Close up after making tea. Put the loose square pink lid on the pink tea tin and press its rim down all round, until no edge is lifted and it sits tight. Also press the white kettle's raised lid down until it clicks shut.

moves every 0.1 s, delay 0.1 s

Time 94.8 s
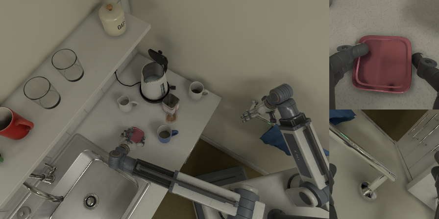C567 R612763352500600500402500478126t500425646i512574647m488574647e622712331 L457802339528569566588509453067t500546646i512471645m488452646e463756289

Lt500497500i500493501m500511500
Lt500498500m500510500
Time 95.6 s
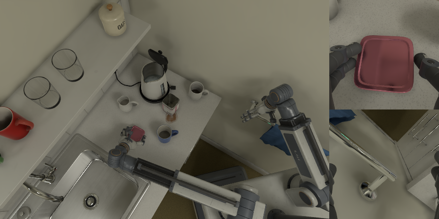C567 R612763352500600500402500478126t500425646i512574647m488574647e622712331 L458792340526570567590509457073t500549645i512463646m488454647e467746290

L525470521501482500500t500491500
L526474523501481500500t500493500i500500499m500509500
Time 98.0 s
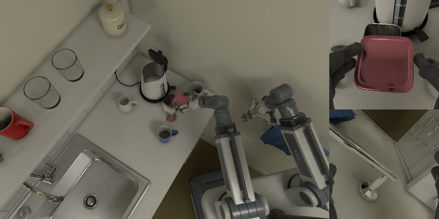C567 R612763352500600500402500478126t500425646i512574647m488574647e622712331 L517768374437569535556509583073t500549645i512463646m488454647e559729329

Lt500495500i500499500m500507500
L498500501500500501500t500494500i500501500m500509500
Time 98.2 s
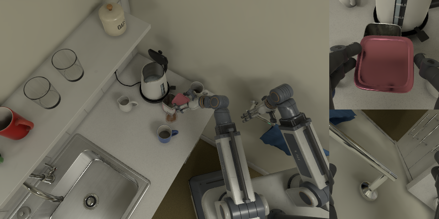C567 R612763352500600500402500478126t500425646i512574647m488574647e622712331 L517768374437570534555509583074t500549645i512462646m488454647e559729329

L494501503500501503500t500492500i500502500
L488503505500501504500m500510500
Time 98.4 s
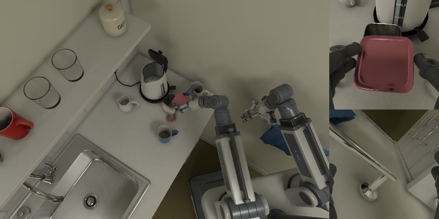C567 R612763352500600500402500478126t500425646i512574647m488574647e622712331 L516768375437569534555509583073t500549645i512463646m488454647e559729329

L483504507499502506500t500493500m500509500
L481505509499502506500t500494500
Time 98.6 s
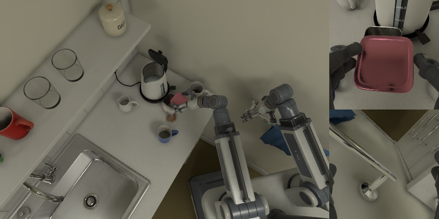C567 R612763352500600500402500478126t500425646i512574647m488574647e622712331 L513769376435567535556511582072t500549645i512464646m488454647e557731330

L482505509499502506500t500495500i500499500m500508499
L486504506500502505500t500496500
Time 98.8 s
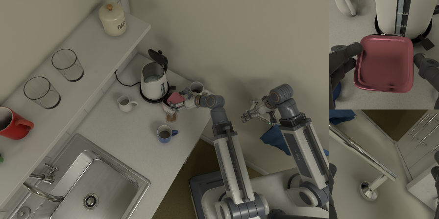C567 R612763352500600500402500478126t500425646i512574647m488574647e622712331 L509770378432565535556515581072t500549645i512464646m488454647e555733332

L492504503t500497500i500498500m500507500
L497503501
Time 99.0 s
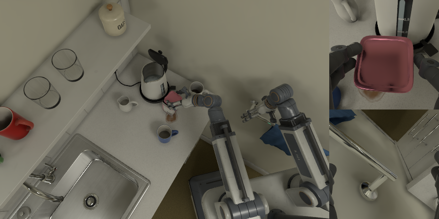C567 R612763352500600500402500478126t500425646i512574647m488574647e622712331 L506771379431563536557517580073t500549645i512463646m488454646e554735333

L499503500m500506500
L498503499t500495500m500507500
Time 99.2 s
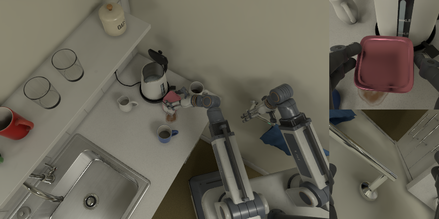C567 R612763352500600500402500478126t500425646i512574647m488574647e622712331 L506772380431562536557517580074t500549645i512462646m488454647e554736333

L496502499t500494500i500501500m500509500
L495501499500500499500t500493500i500502500
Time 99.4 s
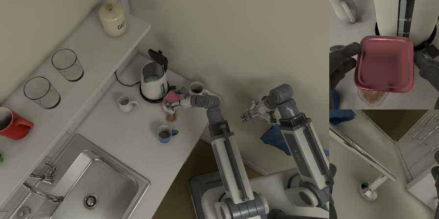C567 R612763352500600500402500478126t500425646i512574647m488574647e622712331 L505773380431562536557517580074t500549645i512462646m488454647e553736333

L496502499500500497500
L498504499501500494500
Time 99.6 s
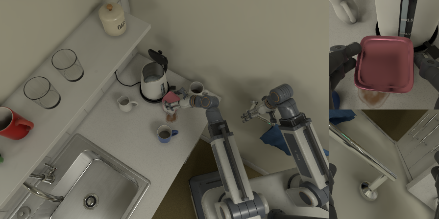C567 R612763352500600500402500478126t500425646i512574647m488574647e622712331 L504773380431563536557516580073t500549645i512463646m488455647e552736333

L499505499501500493500t500494500m500508500
L500505499501500494500t500495500i500499500m500507500
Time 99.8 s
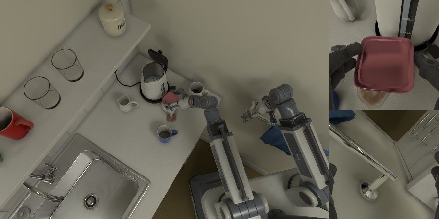C567 R612763352500600500402500478126t500425646i512574647m488574647e622712331 L504775380434566537558513580073t500549645i512464646m488455647e550736333

L501505499500500496500t500496500i500498500
L501504499500500497500t500497500m500506500
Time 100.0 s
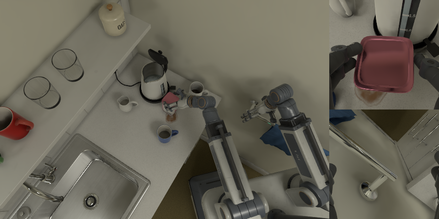C567 R612763352500600500402500478126t500425646i512574647m488574647e622712331 L504776380437568537558510580073t500549645i512464646m488454647e549736333

Li500498500
Lt500495500i500499500m500507499
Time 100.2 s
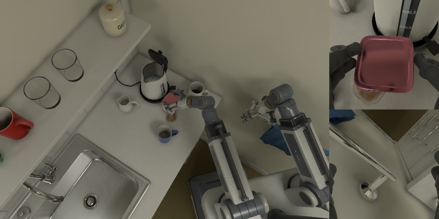C567 R612763352500600500402500478126t500425646i512574647m488574647e622712331 L504777379438569537559509580074t500549645i512462646m488454647e549736333

Lt500494501i500501500m500508500
Lt500493501i500502500m500509500
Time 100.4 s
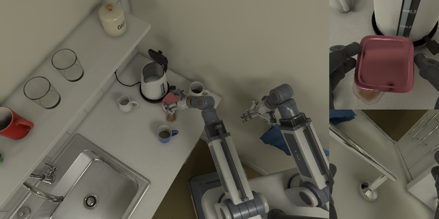C567 R612763352500600500402500478126t500425646i512574647m488574647e622712331 L504777379438570537559509580074t500549645i512462646m488455646e549736333

Lt500496500i500501500m500504500
Lt500500499i500499500m500500501
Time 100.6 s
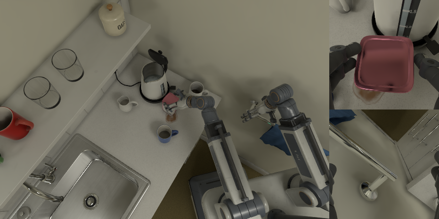C567 R612763352500600500402500478126t500425646i512574647m488574647e622712331 L504777379438570537559509580073t500549646i512463646m488454646e549736333

Lt500502499i500497500m500499500
Lt500503500i500496500m500497500
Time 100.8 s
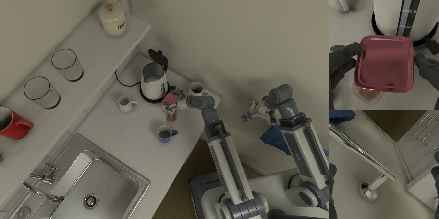C567 R612763352500600500402500478126t500425646i512574647m488574647e622712331 L504777379438570537559509580075t500550645i512462646m488453647e549736333

Lt500504500i500495500m500496500
Lt500506500i500488500m500493500
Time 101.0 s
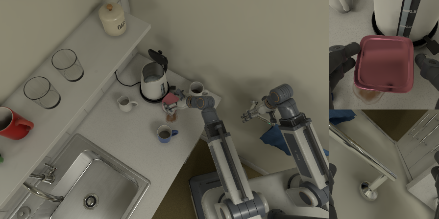C567 R612763352500600500402500478126t500425646i512574647m488574647e622712331 L504777379438570537559509580079t500552645i512460646m488451647e549736333

Lt500503500i500488500m500496500
Lt500501500
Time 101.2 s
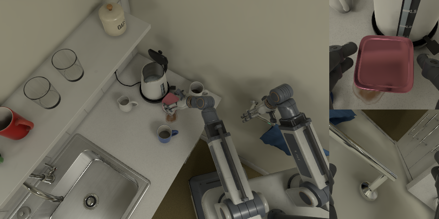C567 R612763352500600500402500478126t500425646i512574647m488574647e622712331 L504777379438570537559509580088t500555645i512452647m488448647e549736333

Lt500499501
hold
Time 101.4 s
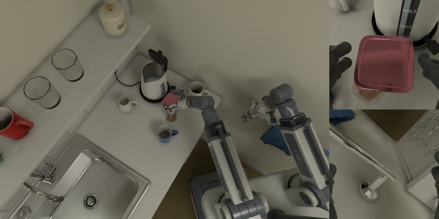C567 R612763352500600500402500478126t500425646i512574647m488574647e622712331 L504777379438570537559509580090t500554646i512448646m488448647e549736333

Lt500499500
hold
L500495499
L501489499499500501500
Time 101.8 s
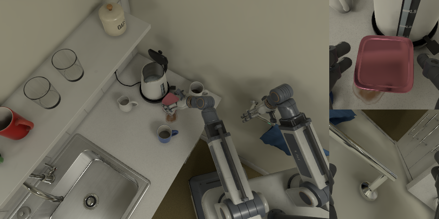C567 R612763352500600500402500478126t500425646i512574647m488574647e622712331 L504777379438570537559509580089t500554645i512448646m488448647e549736333

L501484499498501501500
L501483500497501502500
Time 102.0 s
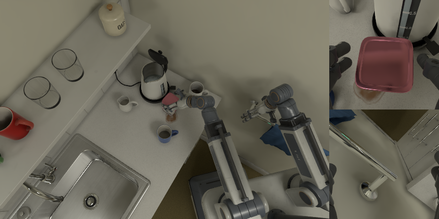C567 R612763352500600500402500478126t500425646i512574647m488574647e622712331 L504775379438569536559510580089t500554645i512448646m488448647e549733333

L501486500
hold
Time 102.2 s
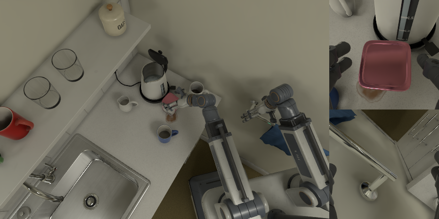C567 R612763352500600500402500478126t500425646i512574647m488574647e622712331 L504771379437569535559513580089t500554645i512448646m488448647e549731334

hold
L500499499
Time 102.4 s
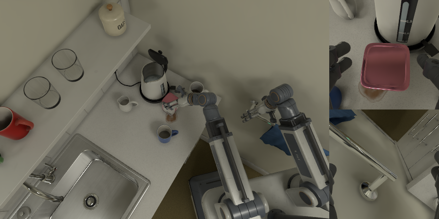C567 R612763352500600500402500478126t500425646i512574647m488574647e622712331 L504770380437569535559513580089t500554645i512448646m488448647e549731334

hold
Lt500491500i500509500m500508500
L499499501t500488500i500513500m500511500
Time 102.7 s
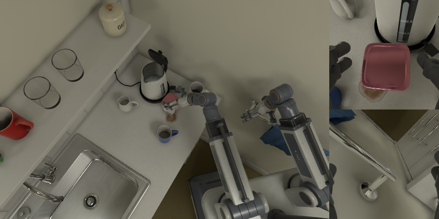C567 R612763352500600500402500478126t500425646i512574647m488574647e622712331 L504770380437569535559513580086t500552645i512449646m488449647e549731334

L497500502t500489500i500513500m500512500
L494500503t500493500i500512500m500512500
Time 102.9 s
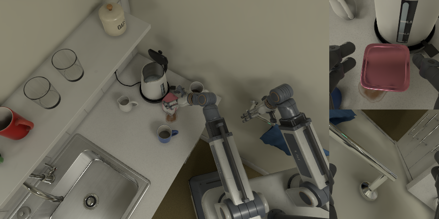C567 R612763352500600500402500478126t500425646i512574647m488574647e622712331 L504771380437569535559513580069t500544645i512459646m488457647e549731334

L493500504t500496500i500510500m500512500
L493499505t500496500i500505500m500505500
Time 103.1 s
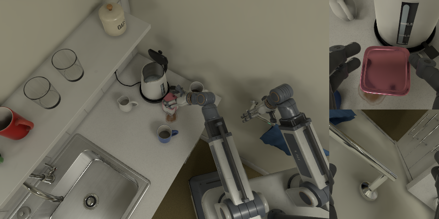C567 R612763352500600500402500478126t500425646i512574647m488574647e622712331 L502771381437569535559513580060t500541645i512464646m488463647e547731335

L494499504t500496500i500504500m500505500
L495499503t500495500m500503500
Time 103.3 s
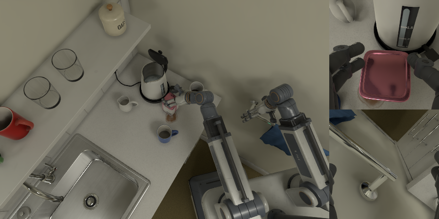C567 R612763352500600500402500478126t500425646i512574647m488574647e622712331 L501771382437570535559513580056t500539645i512467646m488466647e546731337

L496501502t500495500i500502500
L498503501t500495500
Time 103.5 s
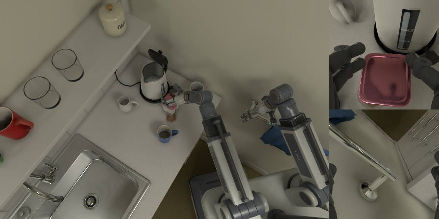C567 R612763352500600500402500478126t500425646i512574647m488574647e622712331 L500771383437570535559513580051t500536645i512468646m488468647e545731337

L500505500i500503500m500503500
L501506499t500490498i500509498m500509498
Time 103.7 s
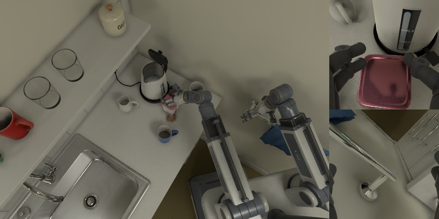C567 R612763352500600500402500478126t500425646i512574647m488574647e622712331 L500773383437569535559513580048t500533645i512469647m488469647e545732337

L501506499t500499500i500501500m500500499
L501506499i500498501m500499500
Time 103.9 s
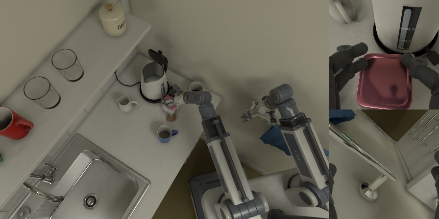C567 R612763352500600500402500478126t500425646i512574647m488574647e622712331 L500773383437569535559513580041t500529645i512473646m488470646e545733337

L501504500
L501500500t500504501i500497500m500498501
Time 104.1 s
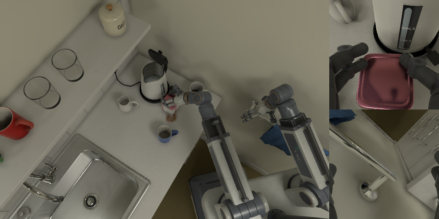C567 R612763352500600500402500478126t500425646i512574647m488574647e622712331 L500774383437569535559513580043t500529645i512470647m488470646e545733337

L501495499
L501491499t500505502
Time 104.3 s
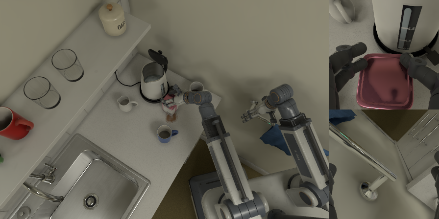C567 R612763352500600500402500478126t500425646i512574647m488574647e622712331 L500773383437569535559513580045t500531645i512469647m488469646e546733337

L503489497t500502501
L508490494
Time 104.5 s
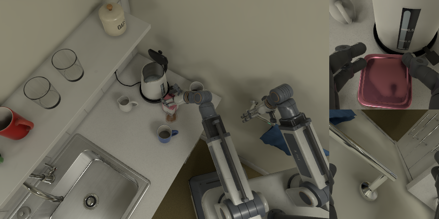C567 R612763352500600500402500478126t500425646i512574647m488574647e622712331 L500771383437570535559513580049t500534646i512469646m488468647e546731337

L513493489t500498499m500501500
L517497486
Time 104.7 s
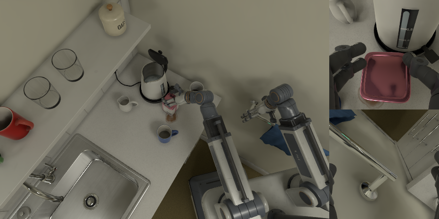C567 R612763352500600500402500478126t500425646i512574647m488574647e622712331 L503770381437569535559513580048t500533646i512468646m488468647e548730335

L517500486
L514503489
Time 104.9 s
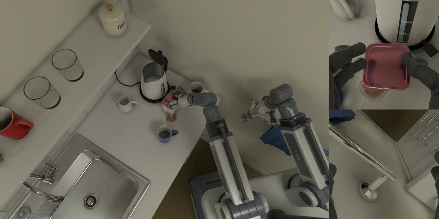C567 R612763352500600500402500478126t500425646i512574647m488574647e622712331 L506770378437569535559513580046t500532645i512468646m488469647e551730332

L509505492
L504507496
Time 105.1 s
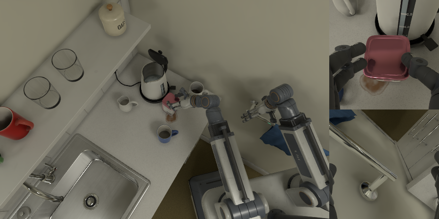C567 R612763352500600500402500478126t500425646i512574647m488574647e622712331 L508771376437569535559513580046t500532645i512468646m488469647e552731330

L501508499
L500507500
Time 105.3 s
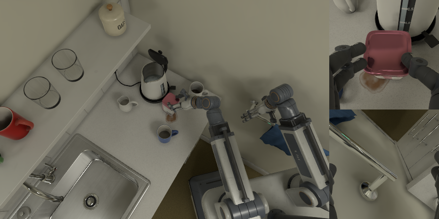C567 R612763352500600500402500478126t500425646i512574647m488574647e622712331 L509773376437569535559513580046t500532645i512468646m488469647e553733330

L500506499
L500507499
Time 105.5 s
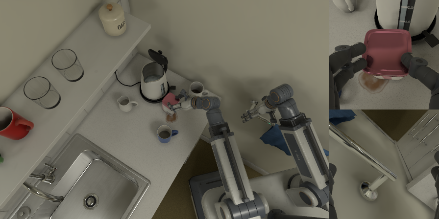C567 R612763352500600500402500478126t500425646i512574647m488574647e622712331 L509773376437569536559513580046t500532645i512468646m488469647e553733330

L499504499
L499501499t500501501
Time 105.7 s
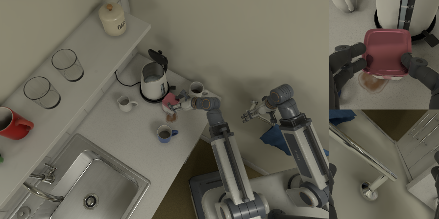C567 R612763352500600500402500478126t500425646i512574647m488574647e622712331 L509773376437569536559513580046t500532645i512468646m488468646e553734330

L499496500
L499491500
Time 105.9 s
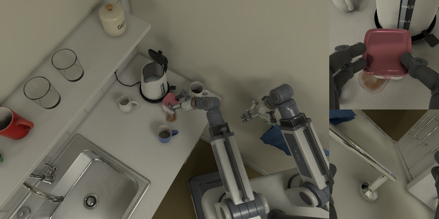C567 R612763352500600500402500478126t500425646i512574647m488574647e622712331 L509773376437569535559513580046t500532646i512468646m488469647e553733330

L497489502499500500500
L493491504
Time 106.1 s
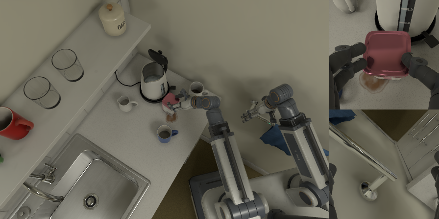C567 R612763352500600500402500478126t500425646i512574647m488574647e622712331 L508771376437570535559513580047t500533646i512468646m488469647e552731331

L491496507
L490501507
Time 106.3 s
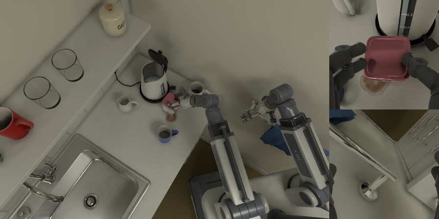C567 R612763352500600500402500478126t500425646i512574647m488574647e622712331 L506770378437570535559513580047t500533646i512468646m488469647e551730332

L493505505
L497507502
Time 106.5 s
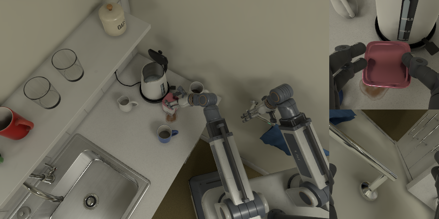C567 R612763352500600500402500478126t500425646i512574647m488574647e622712331 L504771379437570535559514580047t500533646i512468646m488469647e549731334

L500508500
L501508499
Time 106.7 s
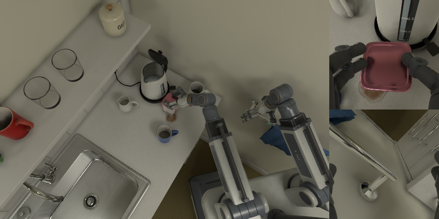C567 R612763352500600500402500478126t500425646i512574647m488574647e622712331 L504773379437570535559513580046t500532646i512468646m488469647e549733334

L501508499
L500510499
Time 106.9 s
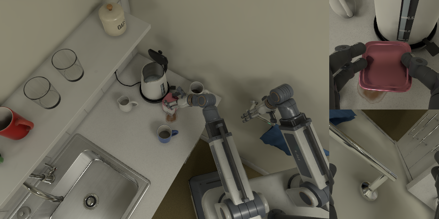C567 R612763352500600500402500478126t500425646i512574647m488574647e622712331 L504773380437569536559513580046t500532646i512468646m488469646e549733334

L500511499t500501500
L500512499
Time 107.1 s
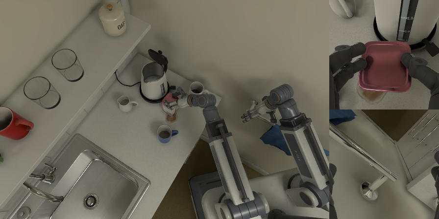C567 R612763352500600500402500478126t500425646i512574647m488574647e622712331 L504773380437568536559513580046t500531645i512468646m488468646e549734334

hold
hold
L500510498m500501501
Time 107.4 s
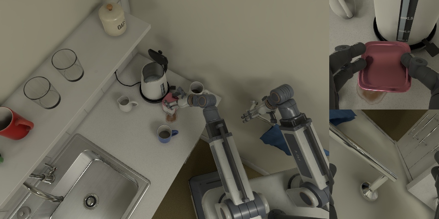C567 R612763352500600500402500478126t500425646i512574647m488574647e622712331 L504773380436568536559513580046t500531645i512468646m488468646e549734334

L500505498t500502501
L500500498
L500494498t500502501m500501501
